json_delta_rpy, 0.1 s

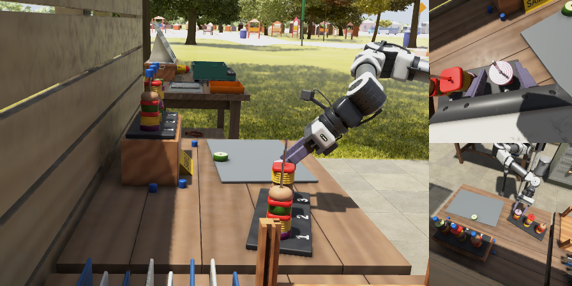R 861 -76 102, 61 -36 -71, -51 -86 0, 61. Base. Camera 1359 780 403, -34 -90 -26, -94 34 3

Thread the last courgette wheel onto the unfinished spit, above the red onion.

{"arm": {"position": {"x": 0.0, "y": 0.0, "z": 7.0}}}
